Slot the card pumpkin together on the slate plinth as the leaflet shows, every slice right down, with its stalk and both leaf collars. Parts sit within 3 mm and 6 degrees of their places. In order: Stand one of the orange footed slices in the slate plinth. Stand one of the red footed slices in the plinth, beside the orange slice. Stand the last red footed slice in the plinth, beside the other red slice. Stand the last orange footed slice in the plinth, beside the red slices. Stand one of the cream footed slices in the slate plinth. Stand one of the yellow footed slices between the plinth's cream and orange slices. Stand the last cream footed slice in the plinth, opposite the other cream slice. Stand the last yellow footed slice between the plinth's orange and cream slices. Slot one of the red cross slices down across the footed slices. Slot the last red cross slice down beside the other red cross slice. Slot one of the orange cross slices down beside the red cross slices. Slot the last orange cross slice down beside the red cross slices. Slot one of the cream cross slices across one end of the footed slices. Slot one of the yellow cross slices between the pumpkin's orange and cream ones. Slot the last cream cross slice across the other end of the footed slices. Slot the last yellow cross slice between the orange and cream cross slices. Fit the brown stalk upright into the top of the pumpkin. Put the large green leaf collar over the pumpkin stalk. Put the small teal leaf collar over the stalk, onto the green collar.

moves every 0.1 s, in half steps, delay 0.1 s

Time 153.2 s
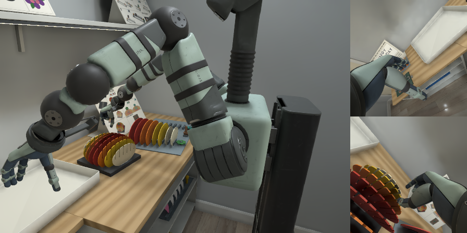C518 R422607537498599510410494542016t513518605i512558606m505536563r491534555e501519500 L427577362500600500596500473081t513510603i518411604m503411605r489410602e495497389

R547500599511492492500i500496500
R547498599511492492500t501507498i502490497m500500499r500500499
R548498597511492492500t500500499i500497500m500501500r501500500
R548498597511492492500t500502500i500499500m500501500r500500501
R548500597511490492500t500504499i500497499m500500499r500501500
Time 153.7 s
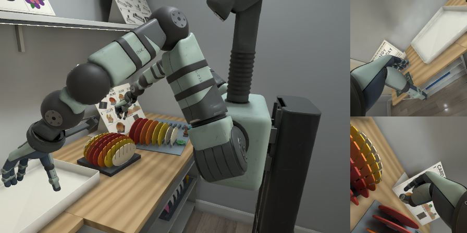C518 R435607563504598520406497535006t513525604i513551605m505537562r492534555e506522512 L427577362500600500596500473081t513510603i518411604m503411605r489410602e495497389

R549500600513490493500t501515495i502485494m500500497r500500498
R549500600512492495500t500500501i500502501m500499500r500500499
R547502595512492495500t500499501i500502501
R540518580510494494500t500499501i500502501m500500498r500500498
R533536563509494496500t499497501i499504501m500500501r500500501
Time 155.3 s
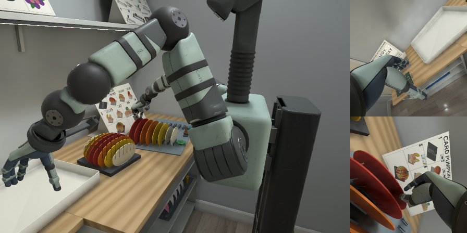C518 R449618594509594532403500525004t513527605i513551605m505537562r492534555e510538527 L428577362500600499596500473081t513510603i518411604m503411605r489410602e495497389

hold
hold
R498508499
R497518501t500502500i500499500
R497522501t500504499i501496499
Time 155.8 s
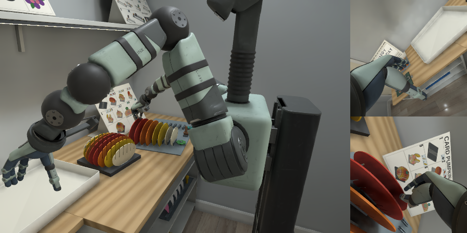C518 R448620594509594532403500525004t513527605i513551606m505537562r492534555e509540527 L428577362500600500596500473081t513510603i518411604m503411605r489410602e495497389

R500520500t500502500i500499500
R501510498
R502502496
hold
Rt500501500i500498500
Rt500505500i501495500
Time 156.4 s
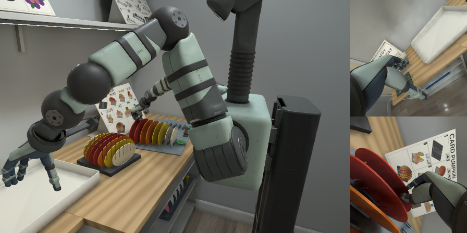C518 R448623595509594532403500526001t513529605i513550605m505537562r492534555e509543527 L428577362500600500596500473081t513510603i518411604m503411605r489410602e495497389

Ri501495500
Rt500505500i501494500
Rt500504500
Rt500505498i501495498m500500499
Rt500509496i501491496m500500497r500500497
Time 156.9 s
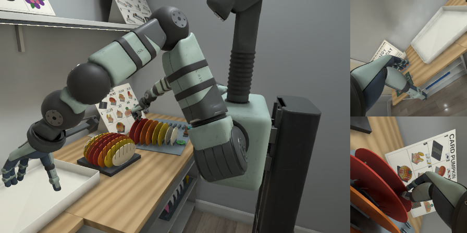C518 R448623595509594532403500525000t513533605i514545606m505537562r492534555e509543527 L428577362500600500596500473081t513510603i518411604m503411605r489410602e495497389

hold
Rt501509497i502490497m500500497
R502494496i502491497m500500497r500500498
R501476494r500500498
R500454487503500499500
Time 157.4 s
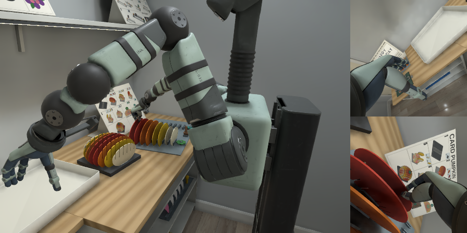C518 R448623595509594532403500526000t513533605i515544606m505537558r492534552e509541527 L428577362500600499596499473081t513510603i518411604m503411605r489410602e495497389

R495438466t500510497m500500497r500500498
R488430443
R485428428r500500498
R485430423t502509497m500500498r500501498
R483432422498500499500
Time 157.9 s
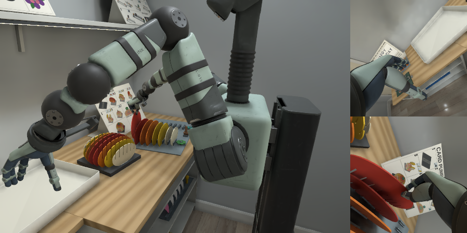C518 R445606583509594533403500525000t512534605i515544606m505537555r492534549e509523516 L428577362500600500596499473081t513510603i518411604m503411605r489410602e495497389

R483432422
R483432422
R484432425m500501499r500501499
R486442435
R490456448
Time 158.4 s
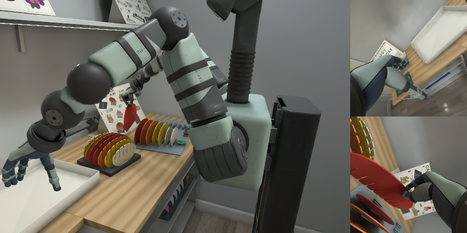C518 R440589563509594532403500525000t513534605i515544606m505537553r492536547e511510502 L428577362500600500596499473081t513510603i518411604m503411605r489410602e495497389

R495476473
R500492491
hold
hold
hold
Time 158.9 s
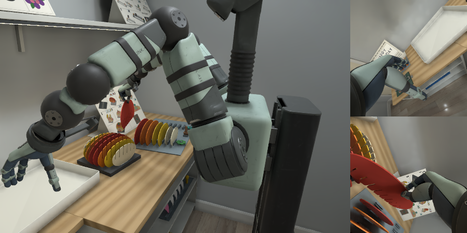C518 R439585558509594532403501526000t513534605i515544606m505538553r492536547e511508499 L427577362500600500596499473081t513510603i518411604m503411605r489410602e495497389

hold
R496496485501486503500
R490496471501470503500
R482496455500454504500
R478496445499442506500
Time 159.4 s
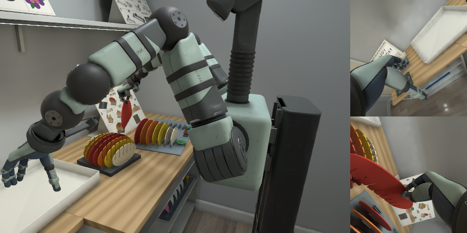C518 R437584554503594533401499511000t513534605i515544606m505538553r492536547e513507501 L428577362500600500596499473081t513510603i518411604m503411605r489410602e495497389

R475496438498436508500t503509497
R475496438496436507500
R474496440495436506500
R473496442495434506500
R475496443495436506500
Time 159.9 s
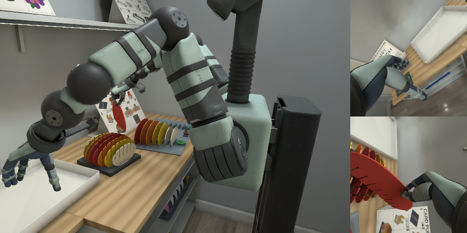C518 R429584538480595526411493455000t514534605i515544606m505538553r492536547e514511509 L428577362500600500596500473081t513510603i518411604m503411605r489410602e494497389

R476498446496442504500
R483504458496456503500
R491512473496472503500
R495510487496486503500
hold
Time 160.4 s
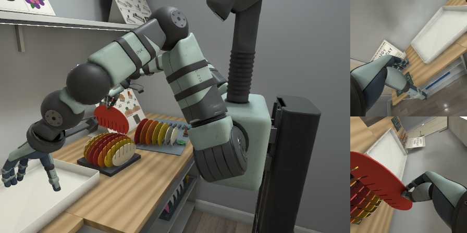C518 R423586527469594511436488424000t514534605i515544606m505538553r492536547e510520516 L427577362500600500596499473081t513510603i518411604m503411605r489410602e495497389

hold
hold
R509500491501498498500
R514502485502494496500
R512502484
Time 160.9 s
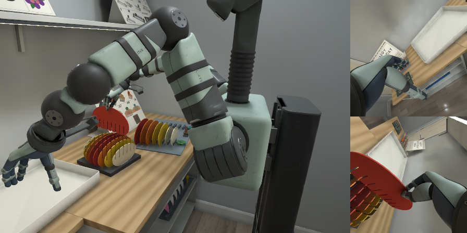C518 R424586526469595511438488423000t514534605i515544606m505538553r492536547e511520515 L428577362500600500596500473081t513510603i518411604m503411605r489410602e495497389

R510500489499496497500
hold
R504498497500500500500
hold
hold
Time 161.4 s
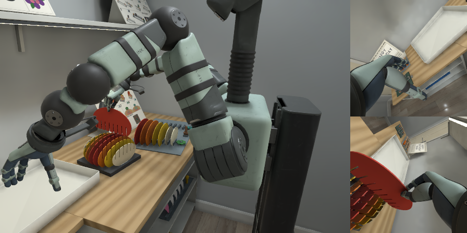C518 R425587525470595510439489421000t514534605i515544606m505538553r492536547e511519515 L428577362500600500596499473081t513510603i518411604m503411605r489410602e495497389

R503498499
R503502499
R502508501
R502510501
R500510500
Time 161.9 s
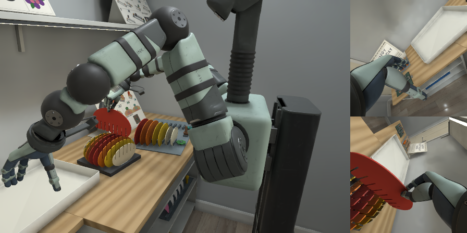C518 R425588525470595510439489421000t514534605i515544606m505538553r492536547e510520515 L428577362500600500596500473081t513510603i518411604m503411605r489410602e495497389

R501510498
R504510497
R504510497
R504510497
R501510498
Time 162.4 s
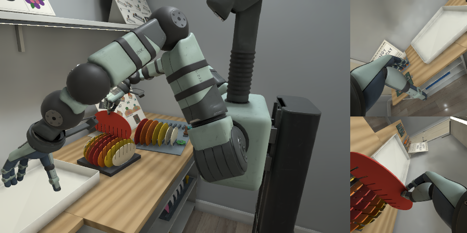C518 R425591525470595510439489421000t514534605i515544606m505538553r492536547e510521515 L428577362500600500596499473081t513510603i518411604m503411605r489410602e495497389

R501508498
hold
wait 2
Rt503509497i500491497
R504498497
R505506498501500503500
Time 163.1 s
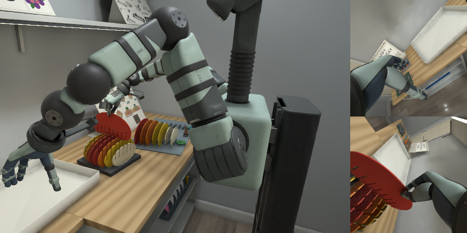C518 R425592525470595510439489421000t514534605i514545606m505538553r492536547e509522515 L428577362500600500596500473081t513510603i518411604m503411605r489410602e495497389

R506516496
R504528496
R504536497
R503540499
R503538499
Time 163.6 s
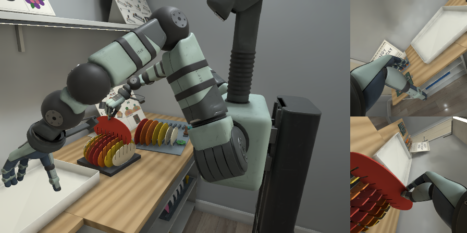C518 R425598525469595510440489421000t514534605i514545606m505538553r492536547e508524516 L428577362500600500596500473081t513510603i518411604m503411605r489410602e495497389

R501532498
R503526499
R503516499
R504510497
R502504496
